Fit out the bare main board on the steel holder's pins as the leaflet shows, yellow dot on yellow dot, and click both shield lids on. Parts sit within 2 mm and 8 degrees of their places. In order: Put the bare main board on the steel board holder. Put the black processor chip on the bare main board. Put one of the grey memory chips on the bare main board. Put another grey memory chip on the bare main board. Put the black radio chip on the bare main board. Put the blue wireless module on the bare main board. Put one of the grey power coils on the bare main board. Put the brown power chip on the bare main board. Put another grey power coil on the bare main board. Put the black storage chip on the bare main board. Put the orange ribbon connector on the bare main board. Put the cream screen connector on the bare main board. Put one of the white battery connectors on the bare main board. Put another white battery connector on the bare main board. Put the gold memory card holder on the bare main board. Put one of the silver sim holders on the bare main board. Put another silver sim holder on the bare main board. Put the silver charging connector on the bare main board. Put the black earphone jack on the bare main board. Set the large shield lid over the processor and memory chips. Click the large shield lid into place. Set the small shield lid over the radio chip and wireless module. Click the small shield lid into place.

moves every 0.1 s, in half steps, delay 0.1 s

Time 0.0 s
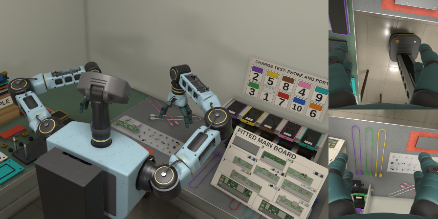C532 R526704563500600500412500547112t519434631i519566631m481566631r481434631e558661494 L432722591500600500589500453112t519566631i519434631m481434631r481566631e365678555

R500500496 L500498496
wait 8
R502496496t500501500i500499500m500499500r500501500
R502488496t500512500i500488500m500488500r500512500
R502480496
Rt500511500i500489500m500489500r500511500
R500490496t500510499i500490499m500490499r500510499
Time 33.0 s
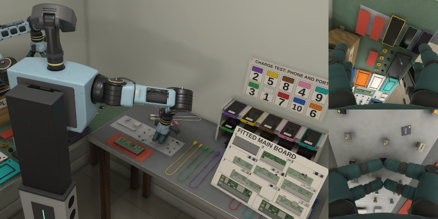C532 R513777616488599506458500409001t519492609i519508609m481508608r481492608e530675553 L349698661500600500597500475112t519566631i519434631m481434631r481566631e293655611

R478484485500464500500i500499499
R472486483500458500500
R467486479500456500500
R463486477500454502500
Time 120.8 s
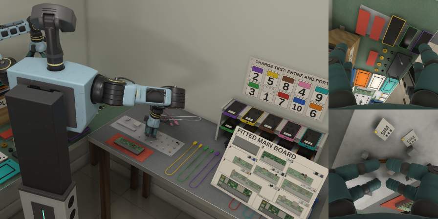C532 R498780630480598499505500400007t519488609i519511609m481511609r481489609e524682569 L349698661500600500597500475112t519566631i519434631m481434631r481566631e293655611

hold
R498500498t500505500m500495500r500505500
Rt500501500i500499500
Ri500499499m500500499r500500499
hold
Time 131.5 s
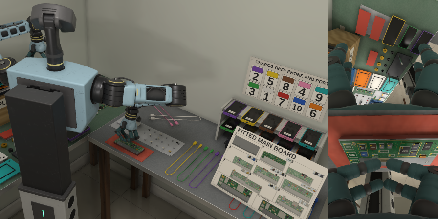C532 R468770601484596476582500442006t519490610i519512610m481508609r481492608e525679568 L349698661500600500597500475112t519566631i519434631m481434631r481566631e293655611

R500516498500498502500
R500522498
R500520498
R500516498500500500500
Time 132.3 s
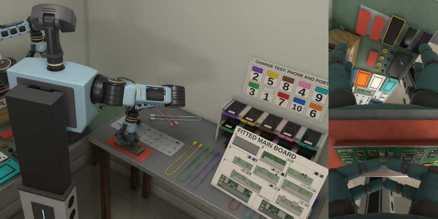C532 R468775601483596476582500443006t519489609i519512610m481508609r481492608e523681570 L349698661500600500597500475112t519566631i519434631m481434631r481566631e293655611

hold
Ri500501500m500504500r500496500
hold
hold
R500494498r500499501
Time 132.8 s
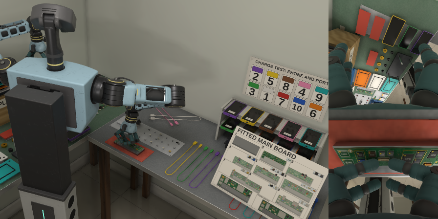C532 R468775601483596476582500443011t519487609i519514610m481512609r481488608e524681570 L349698661500600500597500475112t519566631i519434631m481434631r481566631e293655611

R502490500t500501499i500499499
R506482500502500498500i500499499m500499500r500501500
R516480502504500498500m500500501r500501500
R536478505508498494500i500499499m500499500r500501499
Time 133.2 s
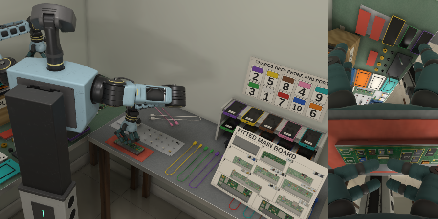C532 R469773601484596477582500443010t518488609i519513609m481512609r481488609e524680568 L349698661500600500597500475112t519566631i519434631m481434631r481566631e293655611

R558482510510498492500
R582488514512496490500i500499500e517474466
R597494521514496490500
R603502521514496490500
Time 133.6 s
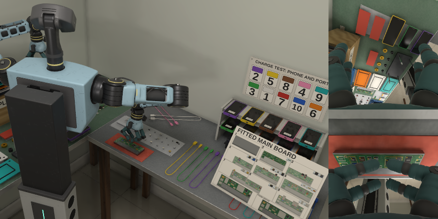C532 R481770604488598483583500444009t518488609i519512609m481512609r481489608e527676562 L349698661500600500597500475112t519566631i519434631m481434631r481566631e293655611

R598506519514498490500
R582508516512498490500
R562508512510498492500
R542508507508498494500
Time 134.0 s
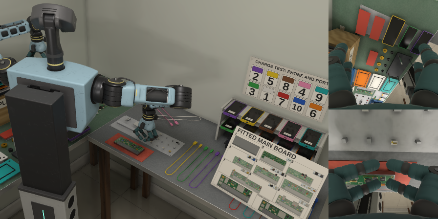C532 R496772607493599490584500445008t518488609i519512609m481512609r481489608e529674557 L349698661500600500597500475112t519566631i519434631m481434631r481566631e293655611

R526506505
R514504502
R506502500502500498500
R502500498
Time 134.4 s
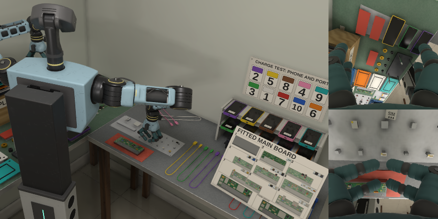C532 R499773608495600492584500446008t518488609i519512609m481512609r481489608e529674556 L349698661500600500597500475112t519566631i519434631m481434631r481566631e293655611

hold
hold
R498510498500504500500
R498520498500508500500
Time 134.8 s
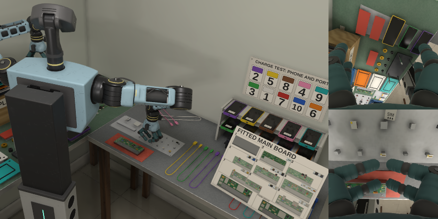C532 R499773608495600493584500446008t518488609i519512609m481512609r481489608e529674555 L349698661500600500597500475112t519566631i519434631m481434631r481566631e293655611

R498526498
R498524498
R498518498
R498512498
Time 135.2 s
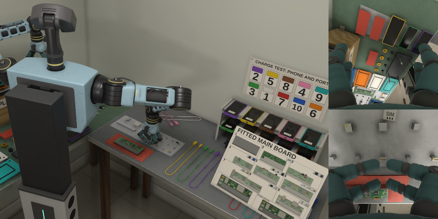C532 R499777608495600493582500443008t518488609i519512609m481512609r481489608e529676557 L349698661500600500597500475112t519566631i519434631m481434631r481566631e293655611

hold
hold
hold
Rt500504500i500495500m500495500r500504501
hold
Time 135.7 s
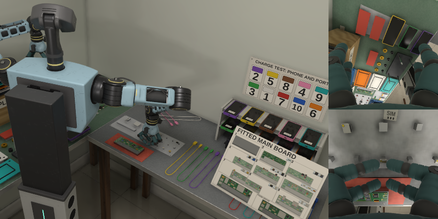C532 R499778608495600493582500443007t518488609i519511609m481511609r481489608e528677558 L349698661500600500597500475112t519566631i519434631m481434631r481566631e293655611

Rt500504500
Rt500505500i500495500m500495500r500505500
Rt500500501i500499500m500499500r500501500
Rt500500499r500500499
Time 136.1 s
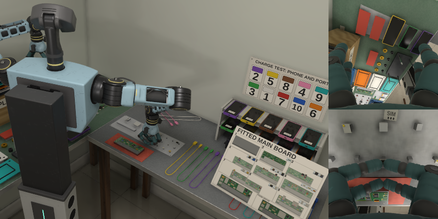C532 R499778608495600493582500443000t519492610i519508610m481507609r481493610e528676558 L349698661500600500597500475112t519566631i519434631m481434631r481566631e293655611

hold
Rt500501499i500498499m500499499r500501499
R500500498
hold
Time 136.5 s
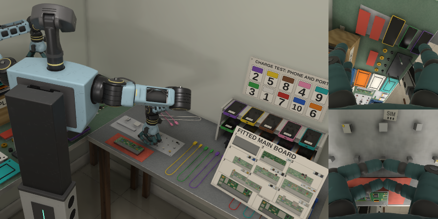C532 R499778608495600493582500443000t519491609i519508609m481507609r481492609e528676558 L349698661500600500597500475112t519566631i519434631m481434631r481566631e293655611

hold
R500496498
R500490498
R492480496
R480474493
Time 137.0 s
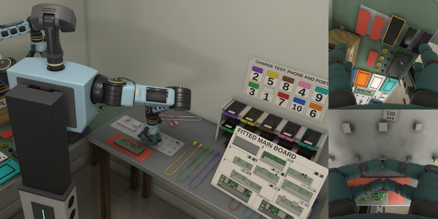C532 R499777608495600493582500443000t519491609i519508609m481507609r481493609e529676557 L349698661500600500597500475112t519566631i519434631m481434631r481566631e293655611

R458472489
R434474484
R408476482
R393480477e489506538
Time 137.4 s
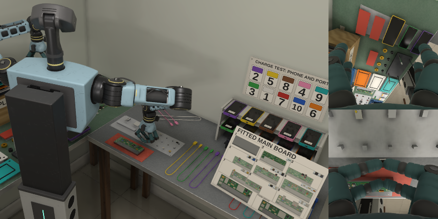C532 R491773607495600493582500443000t519491609i519508610m481507609r481493609e529676557 L349698661500600500597500475112t519566631i519434631m481434631r481566631e293655611

R387486475e485510548
R391492475e481514553
R407498479
R426502484
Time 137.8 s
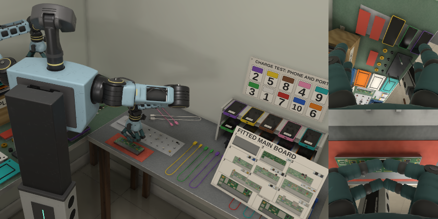C532 R473771603495600493582500443000t519491609i519508610m481507609r481493609e526678566 L349698661500600500597500475112t519566631i519434631m481434631r481566631e293655611

R450504489
R468504491
R484502494
hold
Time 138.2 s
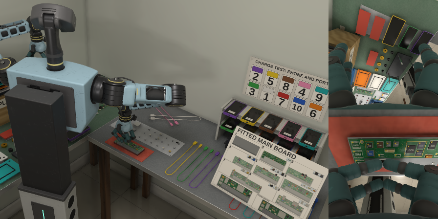C532 R464771602495600493582500443000t519491609i519508610m481507609r481493609e524680570 L349698661500600500597500475112t519566631i519434631m481434631r481566631e293655611

R498500498
hold
hold
hold
R502510498
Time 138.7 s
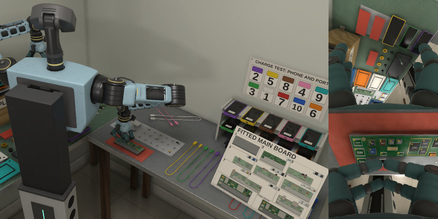C532 R464771601495600493582500443000t519491609i519508610m481507609r481493609e524680570 L349698661500600500597500475112t519566631i519434631m481434631r481566631e293655611

R502518498
R502524498
R500522498
R500518498
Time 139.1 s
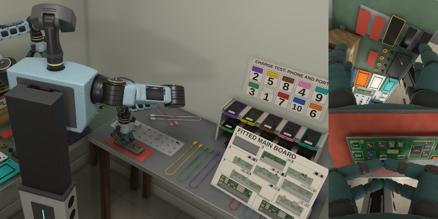C532 R464775602495600493582500443000t519491609i519508610m481507609r481493609e523682570 L349698661500600500597500475112t519566631i519434631m481434631r481566631e293655611

R500512498t500501500
Rt500501500i500499500
Rt500499500i500501500m500501500r500499500
Rt500498500i500502500m500502500r500498500
